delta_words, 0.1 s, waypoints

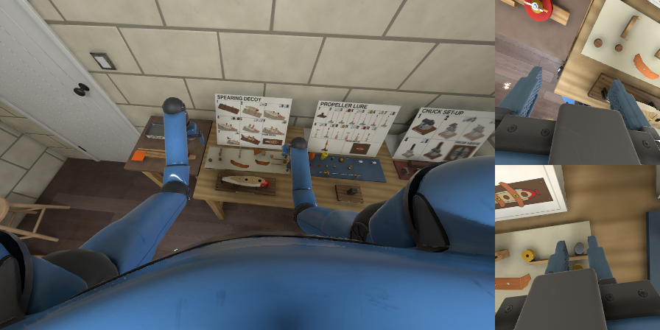R 233 810 528, 2 92 40, 100 0 -5, 29. L -270 653 480, 0 100 0, 99 0 15, 94. Camera 863, 0 87 49, 100 0 0

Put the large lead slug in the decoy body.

R down 3 tipaway 0 L right 0
